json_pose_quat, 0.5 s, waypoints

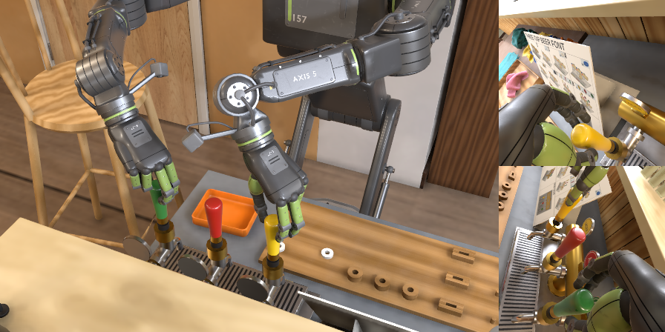R 626 -111 250, 0 0 -100, 42 91 0, 35, tips 15 22 124, 24 72 125, 7 71 125, -10 41 58, -22 40 53. L 626 111 251, 1 0 -100, -42 -91 0, 32, tips 14 -25 124, 24 -73 126, 6 -70 125, -10 -41 57, -22 -41 51. Base. Camera 1284 384 985, -69 -33 -65, -42 91 -2
{"right": {"position": [0.626, -0.111, 0.250], "rotation": [0.001, -0.218, -0.976, -0.001], "gripper": 0.035, "thumb": [0.015, 0.022, 0.124], "index": [0.024, 0.072, 0.125], "middle": [0.007, 0.071, 0.125], "ring": [-0.010, 0.041, 0.058], "little": [-0.022, 0.040, 0.053]}, "left": {"position": [0.626, 0.111, 0.251], "rotation": [0.002, -0.977, 0.213, -0.002], "gripper": 0.032, "thumb": [0.014, -0.025, 0.124], "index": [0.024, -0.073, 0.126], "middle": [0.006, -0.070, 0.125], "ring": [-0.010, -0.041, 0.057], "little": [-0.022, -0.041, 0.051]}, "base": [0.000, 0.000, 0.000]}

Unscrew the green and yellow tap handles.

{"right": {"position": [0.627, -0.108, 0.250], "gripper": 0.034, "index": [0.024, 0.071, 0.125], "middle": [0.007, 0.072, 0.125], "ring": [-0.010, 0.041, 0.065], "little": [-0.022, 0.040, 0.057]}, "left": {"position": [0.626, 0.112, 0.250], "rotation": [0.002, -0.977, 0.214, -0.001], "gripper": 0.034, "thumb": [0.014, -0.022, 0.124], "index": [0.024, -0.072, 0.125], "middle": [0.006, -0.071, 0.125], "ring": [-0.010, -0.040, 0.063], "little": [-0.021, -0.040, 0.056]}}
